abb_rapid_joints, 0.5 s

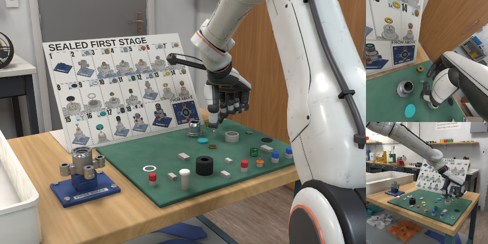R joints 27 35 83 -45 40 48, 694 -391 29, 1 0 -100, 49 -87 0, 7, tips 24 46 154, 25 88 156, 8 61 105, -14 57 94, -30 56 84. Torso joints 448. Base. Camera -97 340 406, 75 -57 -32, -61 -79 0
MoveAbsJ [27.5,34.9,82.8,-45.3,40.3,47.5], vmax, fine, tool0;
g_MoveTo 7.0;
Set_thumb [24.3,46.2,154.2];
Set_index [25.0,87.7,156.4];
Set_middle [8.5,61.4,105.2];
Set_ring [-14.0,57.0,93.9];
Set_little [-30.0,55.6,84.3];
Set_torso [447.8];
Set_base [0.0,0.0,0.0];

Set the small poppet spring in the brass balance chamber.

MoveAbsJ [26.7,36.5,82.9,-46.9,39.2,50.6], vmax, fine, tool0;
g_MoveTo 7.2;
Set_thumb [24.2,45.8,155.0];
Set_index [24.9,87.1,156.2];
Set_middle [8.3,61.6,105.6];
Set_ring [-14.0,57.3,93.5];
Set_little [-29.4,55.3,84.8];
Set_base [-0.1,-0.2,0.0];
